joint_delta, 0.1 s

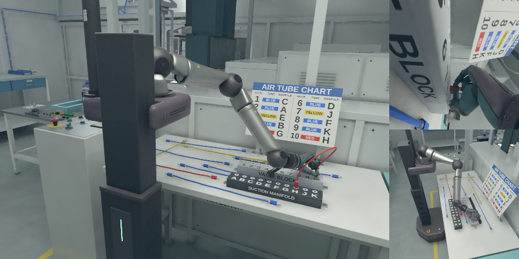R joints 32 105 -43 67 8 -60 -14, 436 -564 49, 16 -83 -53, 97 2 25, 0, tips 11 37 105, 18 57 108, 7 45 63, -10 43 56, -22 41 51. Torso joints 881. Base. Camera -749 -530 554, 87 40 -29, 43 -90 2

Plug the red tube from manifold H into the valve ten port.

R496506499498499513490500t510523485i506476482m500500500r500500500l500500500 B500500500
